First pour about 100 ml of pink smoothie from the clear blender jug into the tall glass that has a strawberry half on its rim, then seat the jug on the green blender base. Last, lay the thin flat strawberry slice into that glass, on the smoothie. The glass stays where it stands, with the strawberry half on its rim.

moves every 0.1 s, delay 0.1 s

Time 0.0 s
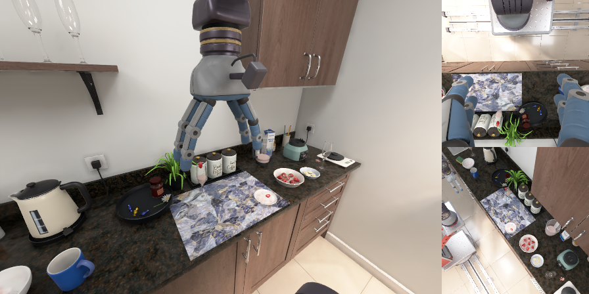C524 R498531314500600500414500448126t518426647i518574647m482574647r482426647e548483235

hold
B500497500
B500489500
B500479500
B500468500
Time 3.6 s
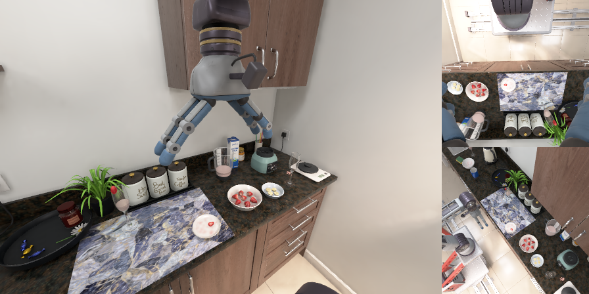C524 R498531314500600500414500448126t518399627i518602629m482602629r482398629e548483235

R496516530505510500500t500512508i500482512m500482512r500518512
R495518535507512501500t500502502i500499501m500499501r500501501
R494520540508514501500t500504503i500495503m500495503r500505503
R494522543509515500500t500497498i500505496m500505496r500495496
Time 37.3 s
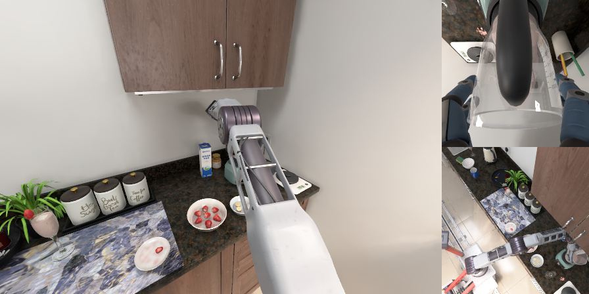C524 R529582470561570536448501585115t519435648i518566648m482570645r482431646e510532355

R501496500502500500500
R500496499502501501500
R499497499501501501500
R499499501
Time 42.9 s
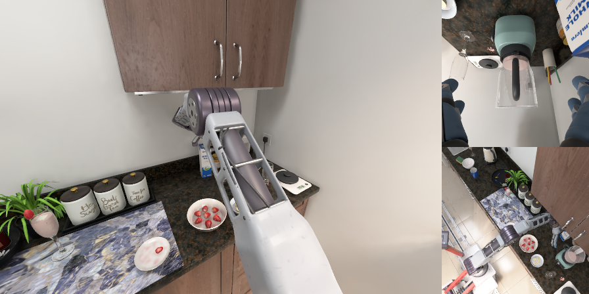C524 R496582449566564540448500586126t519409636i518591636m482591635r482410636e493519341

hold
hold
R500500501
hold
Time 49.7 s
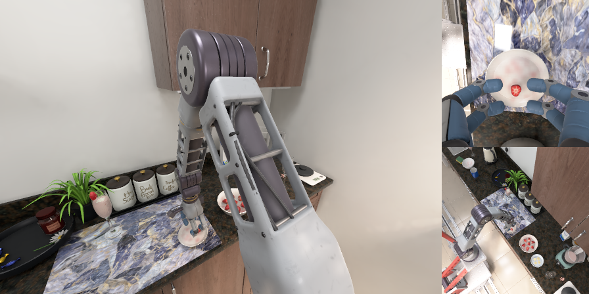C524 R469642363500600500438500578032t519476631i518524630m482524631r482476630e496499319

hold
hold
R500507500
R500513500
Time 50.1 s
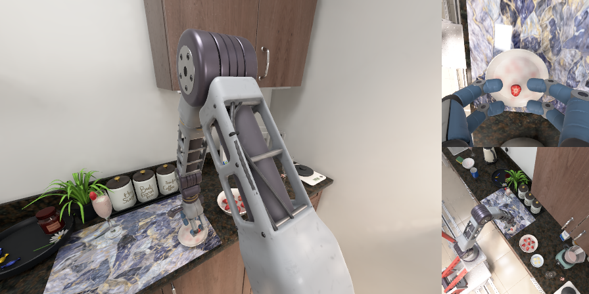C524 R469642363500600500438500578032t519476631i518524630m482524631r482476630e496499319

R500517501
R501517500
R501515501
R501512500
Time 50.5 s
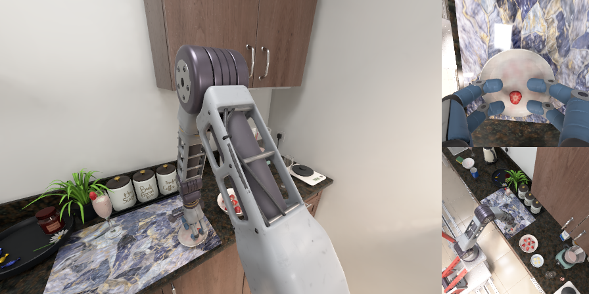C524 R469650363500600500438500578032t519476631i518524630m482524631r482476630e493503323

R500509500
R499507500
R500504500
R500502500
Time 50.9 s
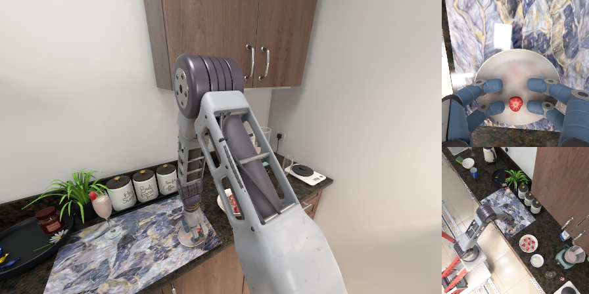C524 R469653363500600500438500578032t519476631i518524630m482524630r482476630e492506326

hold
hold
Rt500505500i500497500m500497500r500503500
Rt500507500i500496500m500495500r500504500
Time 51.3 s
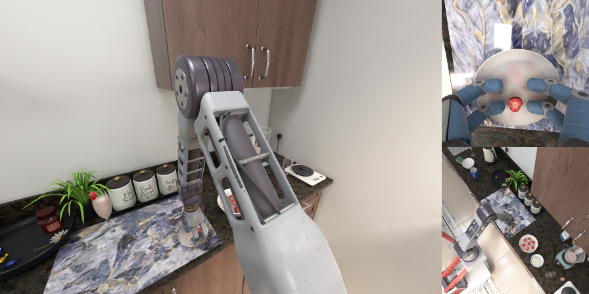C524 R469653363500600500438500578032t519476630i518524630m482524630r482476630e492506326

hold
Ri500496501m500496501r500504501
Ri500496501m500496501r500504501
Rt500501501i500496501m500496501r500505501
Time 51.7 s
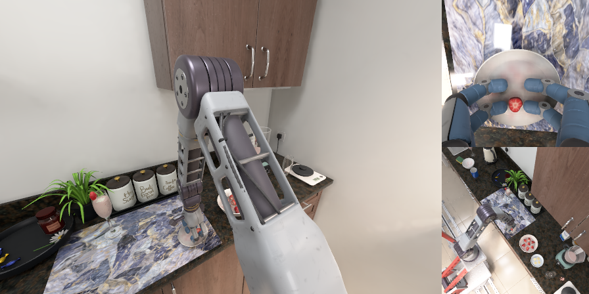C524 R469653363500600500438500578021t519482630i518519630m482519630r482480630e492506326

Rt500502500i500495500m500495500r500505500
Rt500503500i500495500m500495500r500505500
Rt500503500i500495500m500500499r500500499
Rt500503500i500495500
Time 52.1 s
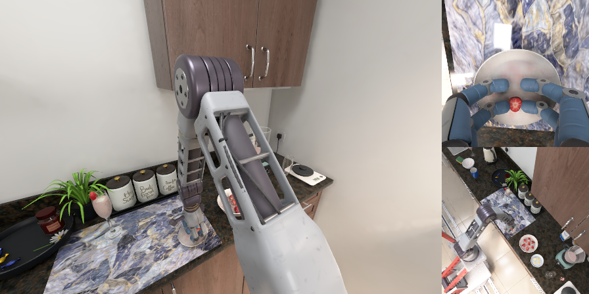C524 R469653363500600500438500578013t519485631i518514630m482516631r482484631e492506326

Rt500503500i500495500
Rt500503500i500495500
Rt500503500i500496500
Rt500503501i500496501m500500501r500500501
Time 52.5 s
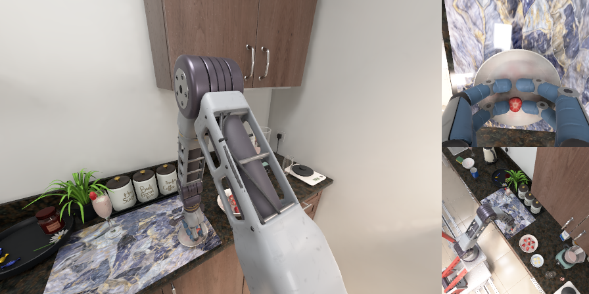C524 R469653363500600500438500578004t519489630i518508630m482517630r482483630e492506326

Rt500503501i500496501
Rt500503501
Rt500503500
R500501500t500504500i500499500
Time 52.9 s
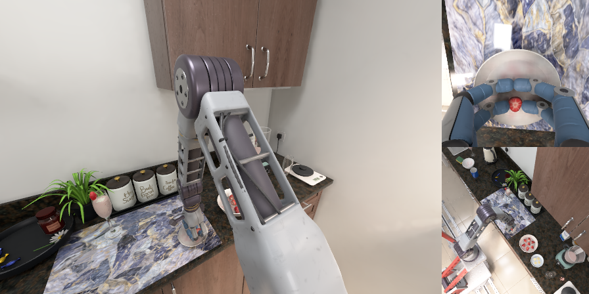C524 R469653363500600500438500578000t519492631i518505631m482517631r482483631e492506326

hold
Rt500500498i500497498m500497498r500503498
Rt500500498i500496497m500496498r500504498
Rt500501498i500495497r500504498
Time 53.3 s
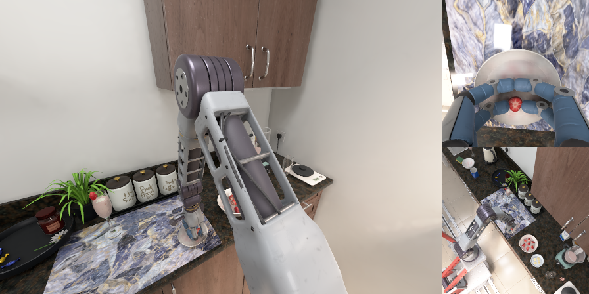C524 R469653363500600500438500578000t519492631i518505631m482516630r482484630e492506326

Ri500496498
hold
Ri500496499
hold
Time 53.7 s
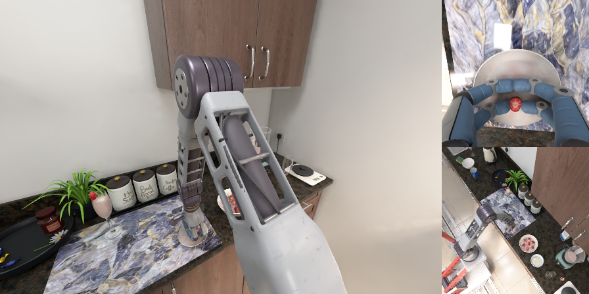C524 R469653363500600500438500578000t519492630i518504630m482516630r482484630e492506326

hold
hold
hold
Rm500497499
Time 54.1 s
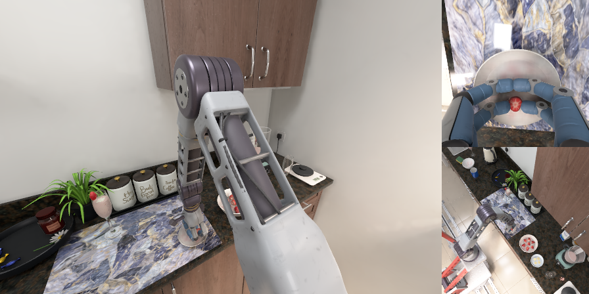C524 R469653363500600500438500578000t519492630i518504631m482516630r482484630e492506326

hold
hold
R500500500
R500498500
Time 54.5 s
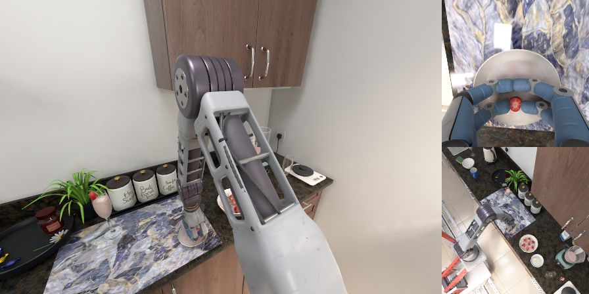C524 R469653363500600500438500578000t519492630i518504631m482515630r482484630e492506326

R500495500
R500493500
R500491500
R500490500t500502499i500497498
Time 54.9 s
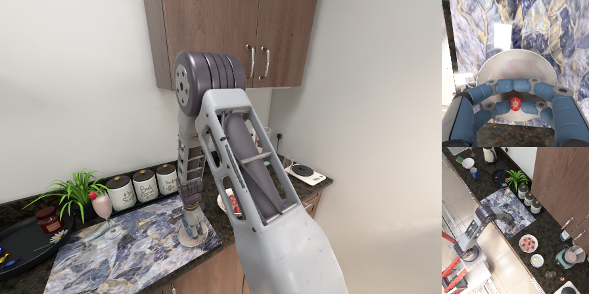C524 R469651363500600500438500578000t519492630i518504631m482515630r482485630e492505325

R500488500t500501499
R500487500
R500490500
R500495500i500498498
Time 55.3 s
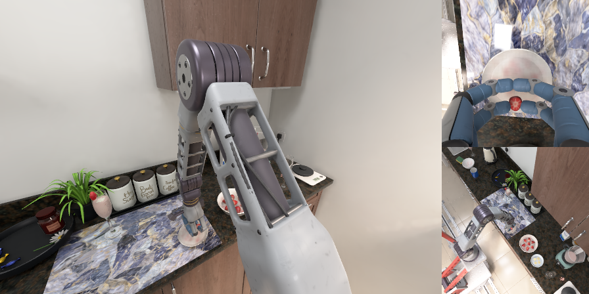C524 R469646363500600500438500578000t519491630i518504630m482515630r482485630e494502322

hold
hold
hold
R495490499500507500500
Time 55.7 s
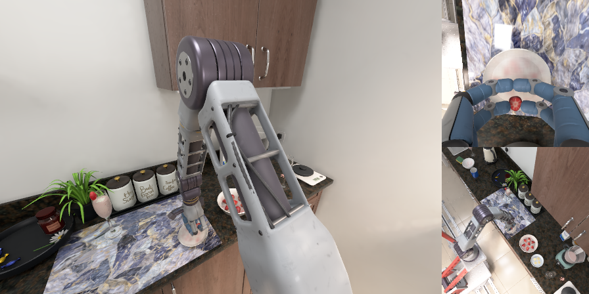C524 R469645363500600500438500578000t519491630i518504630m482515630r482485630e495501321

R489479499500514500500
R484469498500519500500
R482465498500522500500
R479460496500525500500
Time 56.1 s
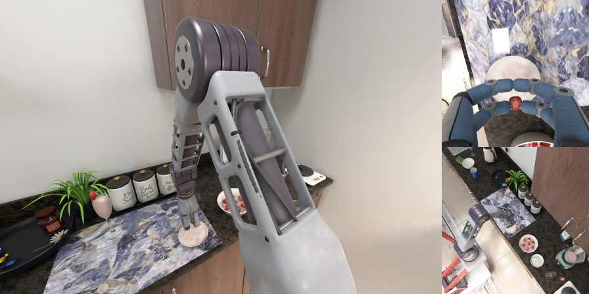C524 R464635362500600500457500590000t519491630i518504630m482515630r482485630e496497316

R476457497500528500500
R473457496500529500500
R471459496500529500500
R468460495499529500500
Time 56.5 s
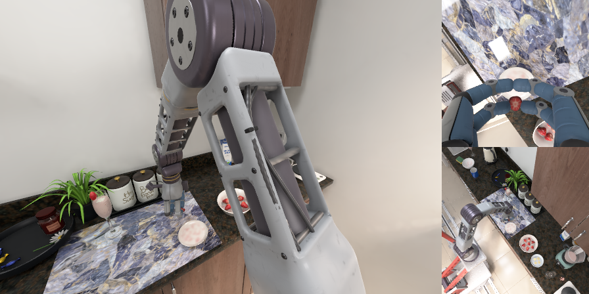C524 R453616361500600501497499600000t519491630i518504630m482515630r482485630e497491305

R467461495499529500500
R465463495500529500500
R463466495500530500500
R460471494500530500500i500498499
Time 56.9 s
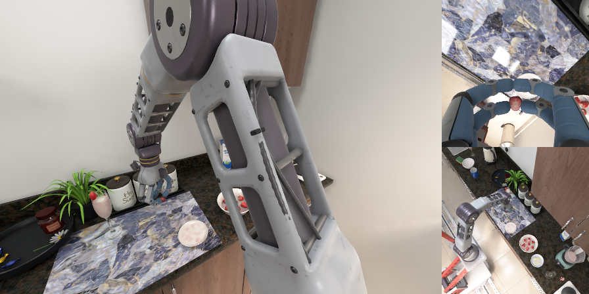C524 R438599358500600500539500592000t519491630i518504630m482515630r482485630e496489300

R456477494500531500500
R452484493500531500500
R450491493500530500500
R449497492500529501500
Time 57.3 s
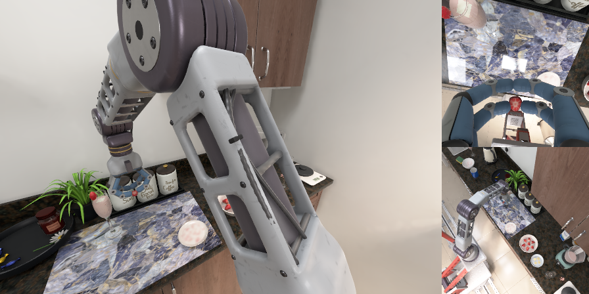C524 R419590355501600500576500565000t519491630i518504630m482515630r482485630e488492299

R450500492500529501500
R452500493500528500500t500501499
R454500494500526500500
R460500494501523500500
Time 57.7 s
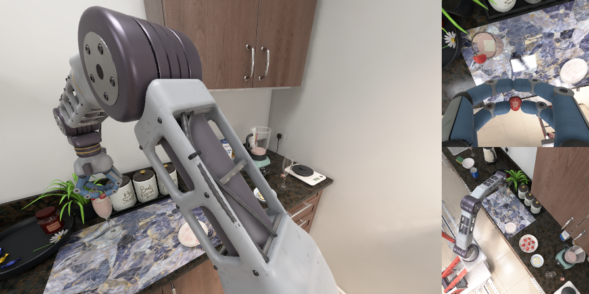C524 R397590352501600500596500528000t519491630i518504630m482515630r482485630e475500301

R466500494501519501500
R474500496500515501500
R481500498500511500500
R490501499500506500500
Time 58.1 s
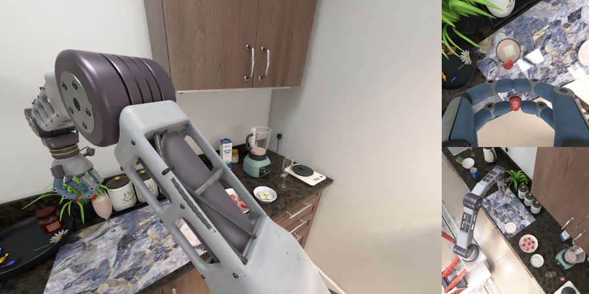C524 R384590350500600500600500502000t519491630i518504630m482515630r482485630e465508302

hold
hold
hold
hold
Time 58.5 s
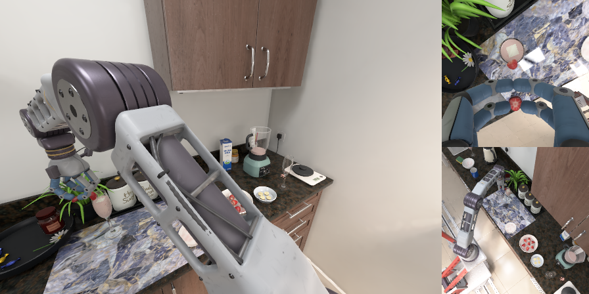C524 R382590349500600500600500498000t519491630i518504630m482515630r482485630e463510303

hold
hold
hold
hold
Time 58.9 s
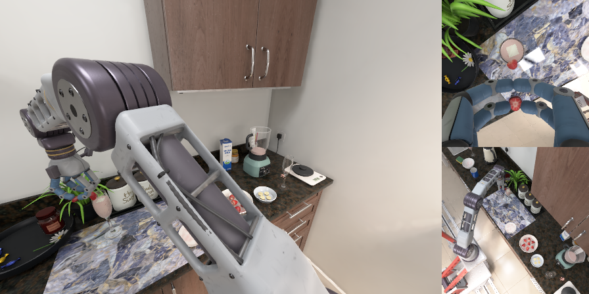C524 R382590349500600500600500498000t519491630i518504630m482515630r482485630e463510303

hold
hold
hold
hold
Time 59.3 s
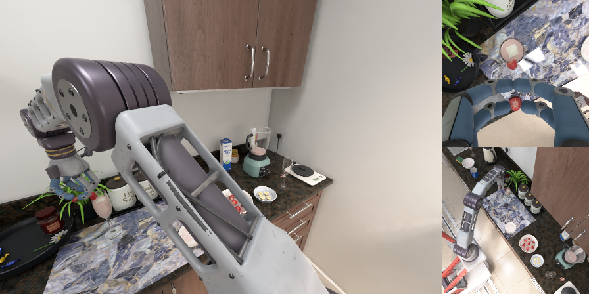C524 R382590349500600500600500498000t519491630i518504630m482515630r482485630e463510303

hold
hold
hold
hold
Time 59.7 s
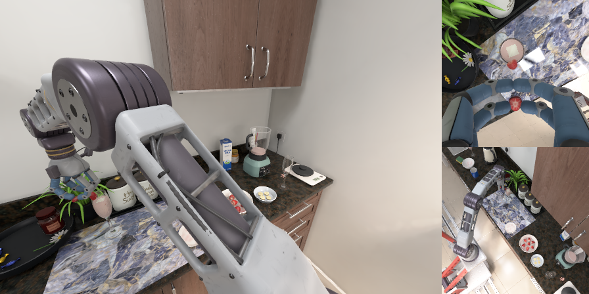C524 R382590349500600500600500498000t519491630i518504630m482515630r482485630e463510303

hold
hold
Rt500502499
hold
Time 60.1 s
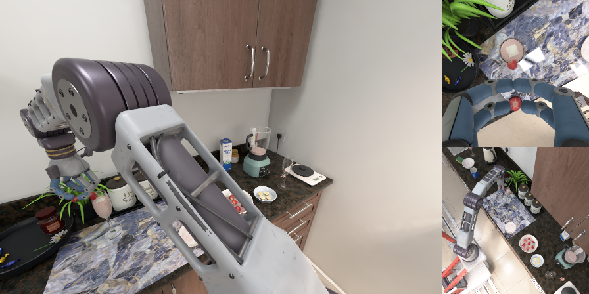C524 R382590349500600500600500498000t519491630i518504630m482515630r482485630e463510303

hold
hold
hold
R499500509
